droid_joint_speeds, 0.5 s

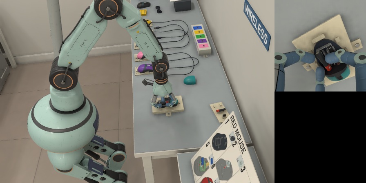R joints 0 24 123 1 23 -29, 377 -2 26, 0 0 -100, 88 47 0, 23, tips 0 -19 133, 17 9 132, -17 10 133. Torso joints 228. Camera 288 -1112 1083, -2 76 -65, 99 -7 -11

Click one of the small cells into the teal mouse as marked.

[-0.01, -0.06, -0.01, -0.01, 0.07, 0.02, 0.94, 0.000, 0.014, 0.000, -0.015, -0.008, 0.000, 0.014, -0.010, 0.002, 0.000]
